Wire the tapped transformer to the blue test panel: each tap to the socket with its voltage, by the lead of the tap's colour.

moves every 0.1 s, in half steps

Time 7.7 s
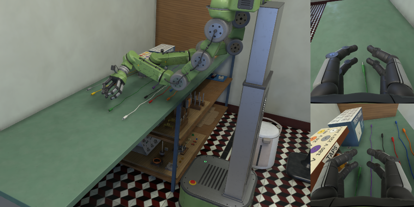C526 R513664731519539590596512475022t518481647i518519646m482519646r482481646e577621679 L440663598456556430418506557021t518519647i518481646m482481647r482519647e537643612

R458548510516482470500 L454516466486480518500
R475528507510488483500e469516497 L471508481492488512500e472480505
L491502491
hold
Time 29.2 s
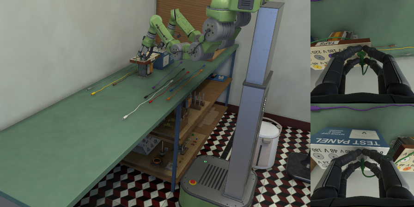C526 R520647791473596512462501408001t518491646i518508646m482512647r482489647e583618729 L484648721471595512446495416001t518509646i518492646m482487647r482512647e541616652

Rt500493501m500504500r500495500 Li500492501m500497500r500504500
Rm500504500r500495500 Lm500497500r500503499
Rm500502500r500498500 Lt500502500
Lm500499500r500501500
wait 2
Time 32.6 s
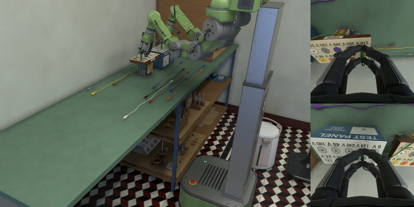C526 R519641791473596512462501408000t518497647i518506649m482505647r482495647e581615731 L484641721476596515446500416000t518504648i518493649m482493648r482506648e538613652

R503504497t500540467i500446445m500449450r500550451 L503506497
R503510499t500539467i500445444m500450450r500549451 L503510499
R501516498t500540466i500445442m500449448r500550449 L501516498
R501520498498500499500t500540466i500444441m500449447r500551448 L501522498
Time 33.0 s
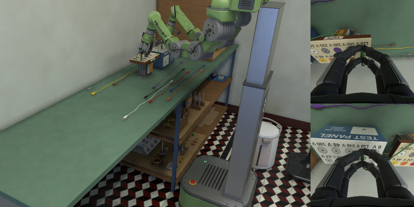C526 R520641791472595513462501408000t518498646i518507649m482505647r482495646e582615731 L484642721475595516446500416000t518504648i518493649m482492647r482506648e539613652

R499526497t500540465i500444440m500448446r500551447 L501526498
R500530500i500443439m500448445r500551446 L501530498
R498536499 L499534497
R498536499t500540465 L499538497
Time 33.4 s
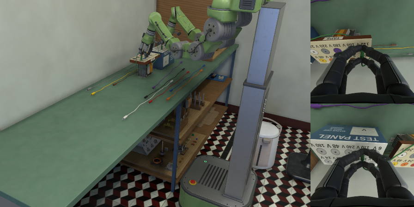C526 R520643791471595513462501408000t518499646i518507649m482505647r482495646e582616731 L484643721474595517446501416000t518504648i518493649m482491647r482506647e539614652

R498538499i500443439 L499542497
R498538499 L498542499r500488495
Lm500513496
Lt500490496r500487495
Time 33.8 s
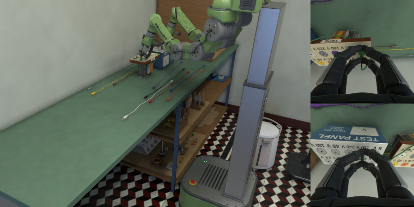C526 R520643791470594514462502408000t518499646i518507649m482505646r482495646e582617730 L485645720474595517447500415000t518504648i518493649m482492647r482507647e539616651

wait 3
Lt500494497i500509496m500508498r500490497
hold
R496534498 L496520505t500495497
R496524498 L496516505i500509496m500508497
R496514498 L496512505t500495497i500508496
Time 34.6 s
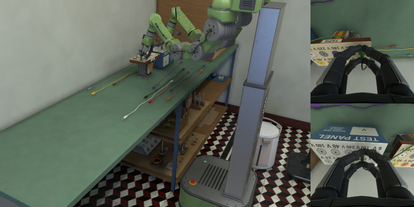C526 R520643791471595513462501408000t518499646i518507649m482505647r482495646e582617730 L485645720474595516447500415000t518505648i518493648m482493647r482507648e539615652

R496508498 L497508503
R496504498t500537469i500445445m500450451r500549452 L497508503t500496497i500506496m500507497r500491496
Rt500521484i500462470m500466474r500533475 L497508503t500503499i500500498m500501499r500497498
Rt500497497i500493493m500496495r500504495 Lt500511499i500492499m500495499r500505499
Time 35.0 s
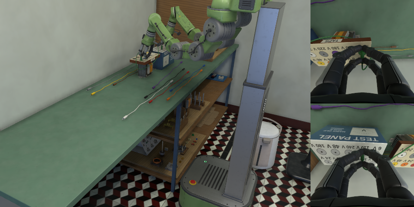C526 R520642791472595512462500408000t518497646i518506648m482505646r482495646e582616731 L485645721475596516447500415000t518506647i518492647m482493647r482508647e539615652

Rt500487500i500508498m500510500r500490500 Lt500513500i500489500m500492500r500507499
Rt500489501i500510499m500512500r500488501 Lt500510500m500491500r500508500
Ri500509501m500513502r500487502 L498504499t500504500i500495500r500508501
R501498498m500508501 Lm500497500r500506501
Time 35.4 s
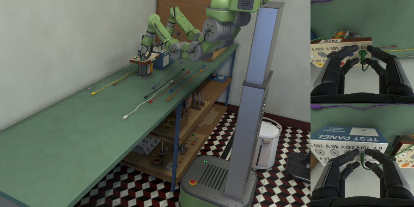C526 R519644792473596511462500408012t518486646i518514646m482516646r482484646e582616731 L484646721476596515446500416019t518518646i518483647m482485646r482516647e539615652

Rm500502500r500498500 Lt500499500i500501500m500499500r500502500
Rm500499500r500502500 Li500501500r500499500
Rm500498500 Lt500499500
Lt500499500r500498500
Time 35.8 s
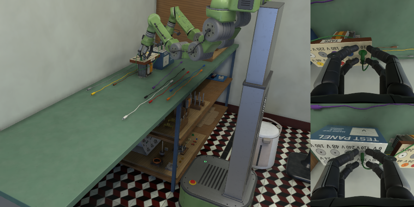C526 R520643791473596511462500408014t518485647i518515647m482516646r482484646e582616731 L484646721476596515446500416017t518517646i518484647m482484646r482516647e539615652

hold
Lt500499500i500501500
hold
hold
L502490496
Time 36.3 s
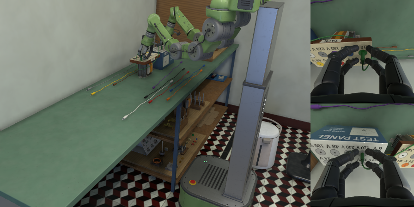C526 R519643792473596511462500408014t518485647i518515647m482516646r482484646e582616731 L484646721476596515446500416015t518515646i518484647m482484646r482515647e539615652

L502482496
L502478496
L502480496
hold
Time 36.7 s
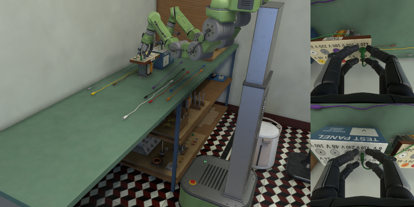C526 R519643791473596511462500408014t518485647i518515647m482516646r482484646e582616731 L484642721476596515446500416015t518515646i518484647m482484646r482515647e539613652

L502494496
L502498496
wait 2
L504498495
L507498494
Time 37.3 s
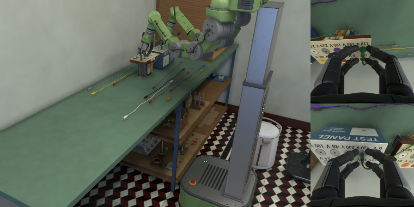C526 R519643792473596511462500408014t518485647i518515647m482516646r482484646e582616731 L484641721476596515446500416015t518515646i518484647m482484646r482515647e539613652

L507498494
L504500495
hold
Lt500498500i500503500m500502500r500498500
Lt500496500i500506500m500505500r500495500
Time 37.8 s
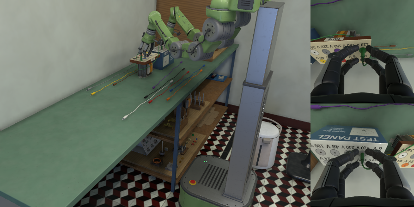C526 R519643791473596511462500408014t518485647i518515647m482516646r482484646e582616731 L485642721476596515446500416014t518515646i518485647m482485646r482515647e539613652

Lt500496500r500495500
Lt500495500i500506500m500505500r500495500
Lt500496500i500506500m500505500r500495500
Lt500496500i500506500m500505500r500495500
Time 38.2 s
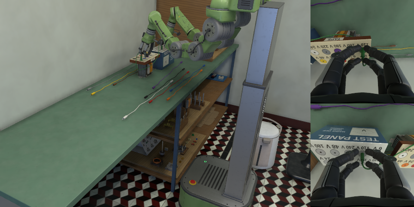C526 R519643791473596511462500408014t518485647i518515647m482516646r482484646e582616731 L485642721476596515446500416002t518510646i518491647m482490647r482510647e539613652

Lt500496500m500505500r500494500
Lt500495500i500506499m500505500r500494499
Lt500495500i500506499m500505500r500494499
Lt500494500m500506500r500493499
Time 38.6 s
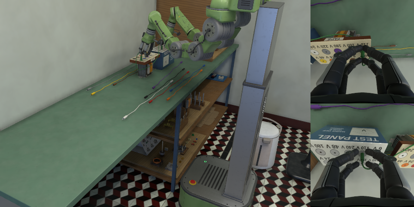C526 R519643791473596511462500408014t518485647i518515647m482515646r482484646e582616731 L485642721476596515446500416000t518507647i518494648m482493648r482507648e539613652

Lt500495499i500504498m500505499r500495499
L501500498t500487494i500519490m500518491r500482491
L499500497t500473482i500540472m500538473r500462473
L496502498t500461469i500553450m500550451r500449451
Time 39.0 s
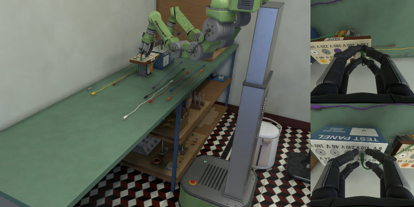C526 R519643791473596511462500408014t518485647i518515647m482515646r482484646e582616731 L485642721476596515447500415000t518504647i518494648m482495648r482505648e539613652

L496504498t500458464i500556441m500553443r500446442
L498506499
L499512497
L501518498t500461466i500556441
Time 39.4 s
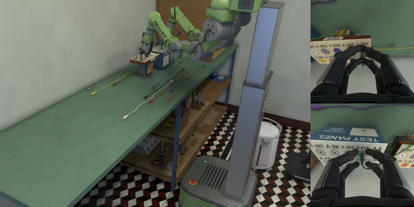C526 R520643791473596511462500408014t518485647i518515647m482515646r482484646e582616731 L484642721475596516446500416000t518502646i518494648m482496647r482505647e539613652

L501522498
L501528498r500446443
L501532498
L501538498
